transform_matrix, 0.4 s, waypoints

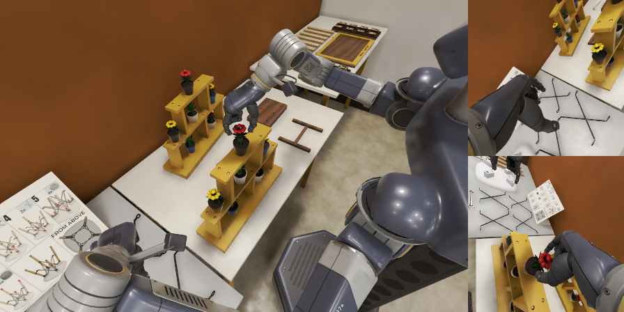R 466 110 402, 0 4 -100, 71 71 3, 30, tips 14 14 124, 15 75 125, 7 44 66, -10 42 59, -21 40 54. L 464 500 352, 0 0 -100, -87 50 0, 51, tips 15 -1 124, 15 -92 125, 6 -43 74, -10 -40 66, -21 -39 59. Base. Camera 202 530 846, 37 -55 -74, -84 -54 -2
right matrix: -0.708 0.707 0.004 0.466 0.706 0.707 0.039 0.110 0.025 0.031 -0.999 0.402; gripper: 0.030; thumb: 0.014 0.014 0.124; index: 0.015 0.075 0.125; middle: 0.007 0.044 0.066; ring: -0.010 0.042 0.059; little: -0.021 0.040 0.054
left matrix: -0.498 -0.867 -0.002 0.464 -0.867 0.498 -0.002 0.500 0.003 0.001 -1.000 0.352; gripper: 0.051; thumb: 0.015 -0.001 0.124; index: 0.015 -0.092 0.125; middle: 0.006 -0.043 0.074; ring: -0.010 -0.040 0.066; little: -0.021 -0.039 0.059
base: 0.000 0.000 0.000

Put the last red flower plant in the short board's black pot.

right matrix: -0.707 0.707 0.005 0.466 0.706 0.707 0.040 0.110 0.025 0.031 -0.999 0.391; gripper: 0.015; thumb: 0.015 0.021 0.124; index: 0.015 0.068 0.124; ring: -0.011 0.042 0.058
left matrix: -0.498 -0.867 -0.002 0.463 -0.867 0.498 -0.001 0.500 0.002 0.001 -1.000 0.352; ring: -0.010 -0.041 0.066
